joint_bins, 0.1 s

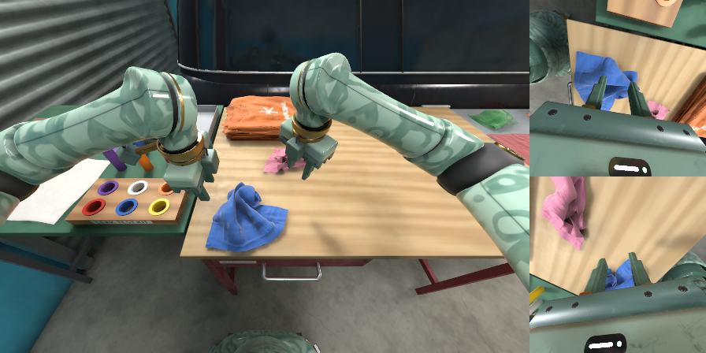R joints 90 24 -66 107 129 -141 -1, 503 -85 932, 13 0 -99, -74 -67 -10, 38. L joints 92 36 -69 125 133 -135 42, 443 132 934, 14 0 -99, 99 -4 14, 38. Torso joints 220. Base. Head 0 49. Camera 197 0 1251, 66 0 -75, 0 -100 0

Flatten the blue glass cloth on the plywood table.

129 128 123 129 127 135 115 87 126 129 127 133 128 130 131 87 128 128 128 128 128 128
